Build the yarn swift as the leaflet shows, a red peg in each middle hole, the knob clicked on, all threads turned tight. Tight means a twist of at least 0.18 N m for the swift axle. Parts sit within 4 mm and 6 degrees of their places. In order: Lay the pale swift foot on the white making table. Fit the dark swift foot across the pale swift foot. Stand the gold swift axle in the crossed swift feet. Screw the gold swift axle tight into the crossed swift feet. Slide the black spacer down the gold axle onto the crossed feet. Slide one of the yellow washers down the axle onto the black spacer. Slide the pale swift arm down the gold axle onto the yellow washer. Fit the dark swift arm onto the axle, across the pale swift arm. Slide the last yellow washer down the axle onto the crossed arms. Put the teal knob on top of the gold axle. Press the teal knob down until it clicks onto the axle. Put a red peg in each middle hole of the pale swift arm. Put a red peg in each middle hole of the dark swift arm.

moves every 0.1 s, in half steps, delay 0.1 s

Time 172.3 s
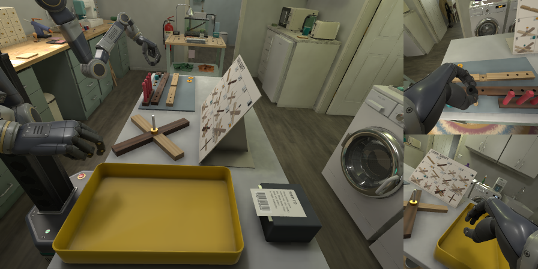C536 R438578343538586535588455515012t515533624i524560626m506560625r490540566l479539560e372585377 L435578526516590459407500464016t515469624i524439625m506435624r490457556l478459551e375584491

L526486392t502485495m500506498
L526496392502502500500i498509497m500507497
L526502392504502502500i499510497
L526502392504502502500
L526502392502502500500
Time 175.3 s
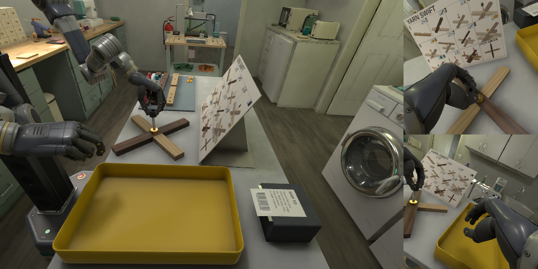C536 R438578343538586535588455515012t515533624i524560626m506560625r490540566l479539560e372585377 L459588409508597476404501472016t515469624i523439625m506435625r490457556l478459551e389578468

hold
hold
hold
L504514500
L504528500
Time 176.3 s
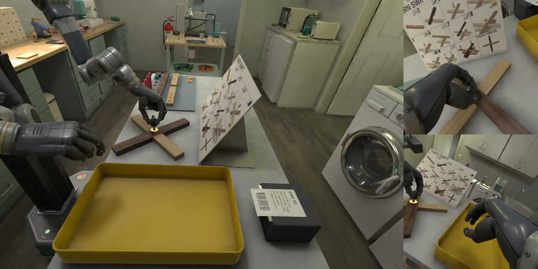C536 R438578343538586535588455515012t515533624i524560626m506560625r490540566l479539560e372585377 L459599409508597476404501472016t515469624i523440625m506435625r490457556l478459551e385580470

L504532502
L504520502
L502510502
L502506502t501488497m500505498
Lt501486496i499507498
Lt501489497i499506498m500504498
Lt500496499i500502499m500501499
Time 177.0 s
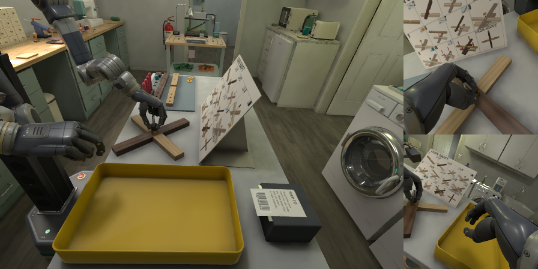C536 R438578343538586535588455515012t515533624i524560626m506560625r490540566l479539560e372585377 L459603409508597476404501472018t515470624i524439625m506435624r490457556l478459551e383581471

L504504502t500501500i500499500m500499500
Lt500502500i500498500m500498501
Lt500503500i500497500m500497501
Lt500504500i500496500m500495500
L502500500t500509500i500489500m500491500r500502503l500501503
L502490502i500490500m500494500r500503504
L502476502r500500505l501502506
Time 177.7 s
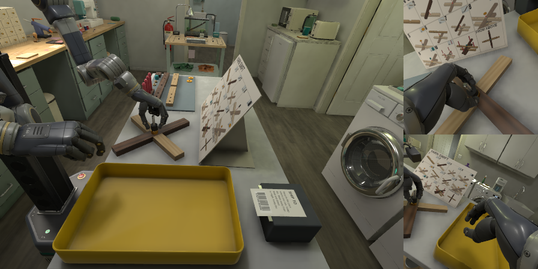C536 R438578343538586535588455515012t515533624i524560626m506560625r490540566l479539560e372585377 L459601410508597476404501472036t515479625i524428625m507426625r490459559l478460553e384581471

L501458506r500500503l501501503
L501444506r500500502
L501438508r500500502l500500502
L501440508r500500502
L503452506r500500502
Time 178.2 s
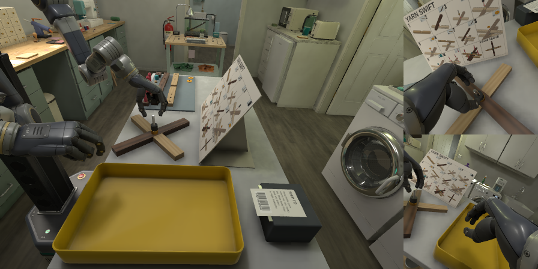C536 R438578343538586535588455515012t515533624i524560626m506560625r490540566l479539560e372585377 L458586411508597476404501472040t515481624i524426625m507426625r490459563l478461557e388578468

L502470504r500500502l501500502
L502486504
hold
Lr500501501
hold
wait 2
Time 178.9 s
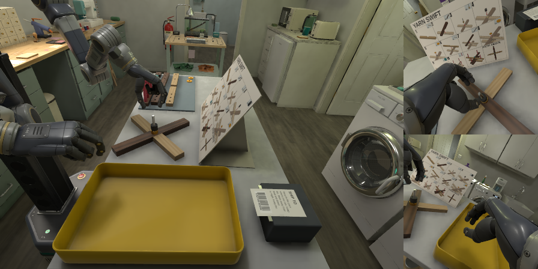C536 R438578343538586535588455515012t515533624i524560626m506560625r490540566l479539560e372585377 L458582412508597476404501472040t515481624i524426625m507426625r490460566l479461559e390577467

Lt500501500i500498501
Lt500507501i499490502m499509496
Lt500518501i496479501m498522480
Lt500526499i493474498m499528461
Lt500523498i494480497m501519457
Li495490497m501507474
Li498497499m501501490
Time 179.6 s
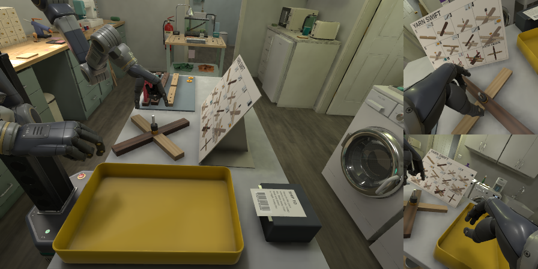C536 R438578343538586535588455515012t515533624i524560626m506560625r490540566l479539560e372585377 L458582412508597476404501472068t515509624i517396624m506456580r490460566l479461559e390577467

Lm500500497
Lt500501500m500500498
hold
hold
L506506515t500492501i500508501
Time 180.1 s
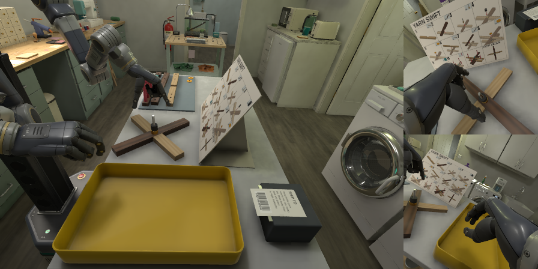C536 R438578343538586535588455515012t515533624i524560626m506560625r490540566l479539560e372585377 L458582412508597476404501472071t515512623i515395624m506456575r490460566l479461559e390577467

L510508533500498500500t500486501i500511501
L513510557502496502500t500486501i500513501
L515512577502496502500i499513491
L519514592502496502500i500513486
L522514600504494502500t500499497i501511484
